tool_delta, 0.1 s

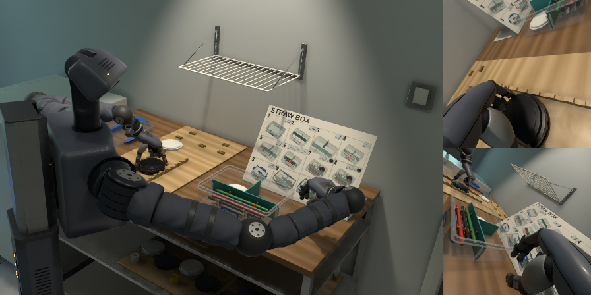R 314 789 1307, -16 87 47, -29 -50 82, 26, tips 15 26 124, 24 67 125, 6 67 125, -10 40 66, -22 39 59. L -213 871 1666, 0 100 0, -98 0 -21, 67, tips 15 8 124, 15 -103 125, 7 -43 70, -10 -41 62, -22 -39 56. Base. Camera 1705, 3 43 90, 100 -6 0

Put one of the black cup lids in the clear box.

R500500500500500500501t500500500i501501500m500500500r500500500l500500500 L502498478500500505485t500494501i500503501m500500500r500500500l500500500 B500500500
